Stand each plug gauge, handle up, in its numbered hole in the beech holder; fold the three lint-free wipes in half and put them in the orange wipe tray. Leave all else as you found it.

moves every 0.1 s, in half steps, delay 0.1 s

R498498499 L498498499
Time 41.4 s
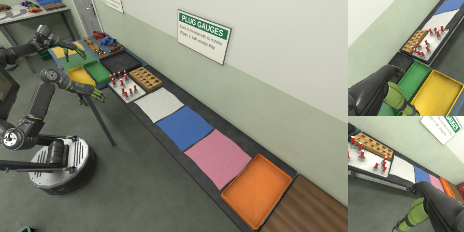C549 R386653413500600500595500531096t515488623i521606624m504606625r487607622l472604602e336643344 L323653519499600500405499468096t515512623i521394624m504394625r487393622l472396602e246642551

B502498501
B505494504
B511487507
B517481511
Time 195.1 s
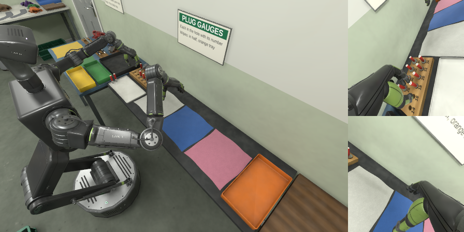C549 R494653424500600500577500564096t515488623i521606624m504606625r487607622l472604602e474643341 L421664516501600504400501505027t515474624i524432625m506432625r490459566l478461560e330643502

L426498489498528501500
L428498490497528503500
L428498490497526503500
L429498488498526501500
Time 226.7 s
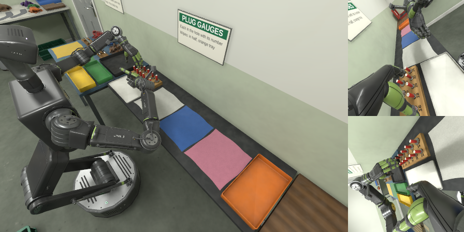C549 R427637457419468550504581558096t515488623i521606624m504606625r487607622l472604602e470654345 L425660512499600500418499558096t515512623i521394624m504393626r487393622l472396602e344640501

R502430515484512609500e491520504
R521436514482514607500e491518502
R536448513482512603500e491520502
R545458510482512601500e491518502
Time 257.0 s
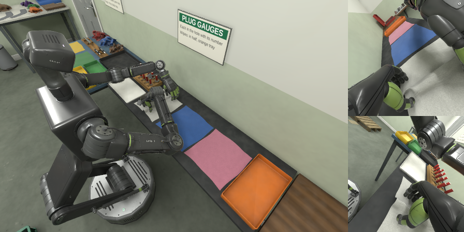C549 R454693437498600503435497576050t515513624i521578625m504579625r487575621l472577609e495667351 L490696463500600500436500577048t515485624i521422625m504422625r487421622l472420609e405656472

R498504499t501508500i500496500m500498500 Lt501490499i500505500m500502500
Rt500503500i500499500m500499500r500498500l500498500 Lt501484497i500508499m500504499
Rt501510499i500496500m500498500r500498500 L501504498t501481497i500508499m500505499
Rt500503500i500499500m500499500r500498500l500498500 Lt501484497i500508499m500505499r500502500l500503500
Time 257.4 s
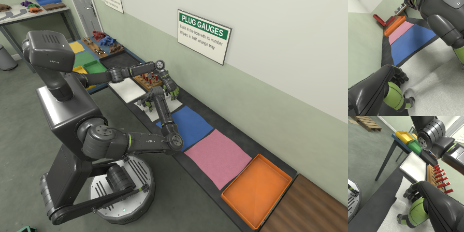C549 R454693437499600503435497576047t515514625i521575625m504577625r487573621l473575609e495667351 L490696463500600500436500577042t515481624i521424625m504423625r487427622l472424609e404656472

Rt500509499i500497500m500498500r500498500 Li500508499m500504500r500504500l500504500
Rt500503500i500499500m500499500r500499500 L496504501t500500501i499506500r500505500l501505500
Rt500510499i500496500m500498500r500498500l500498500 Lt500504502i499504500m500502501r500504500l501504500
Rt500504500i500499500m500499500r500499500l500499500 L495506503t499506502i500503500r500503500l500503500
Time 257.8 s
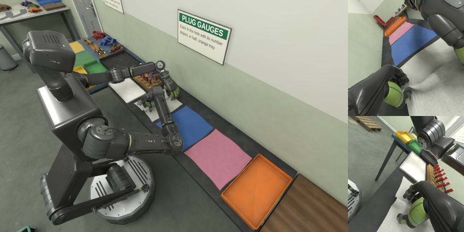C549 R454693437498600503435497576044t515515624i521572625m504576625r487571621l472573609e495667351 L491696462500600500436501577022t516466621i521428625m504429624r487430622l472428609e405656472

Rt501511499i500496500m500498500r500498500l500498500 Lm500502500r500503500l500503500
Rt500503500i501500500m499500500r500499500l500499500
Rt501509499i500497499m500498499r500498500l500497500 Lt500504501i500502500m500500501r500499500l500499500
Rt500504500i500499500m500499500l500499500 Lt499507501i500500501m500498500r500494500l500495500
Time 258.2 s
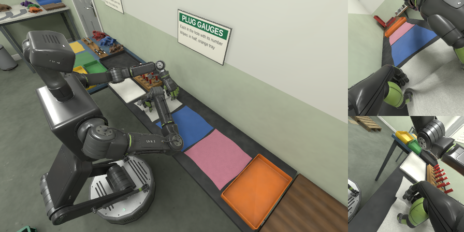C549 R454693437498600503435497576041t515515624i521569625m504574625r487569621l472571609e495667351 L491696462501600499436501577025t516470623i521428625m504431625r487434622l472432609e405656472

Rt501511499i500496500m500498500r500498500l500498500 Lt499509501i500499500m500497500r500493500l500493500
Rt501518497i500494499m500497500 Lt499509501m500497500
Rt500502500i500505500m500499500r500504500l500505500 Lt500508501
Rt500505500i500499500m500499500r500497500l500497500 Lt500501501i500501500r500505500l500505500
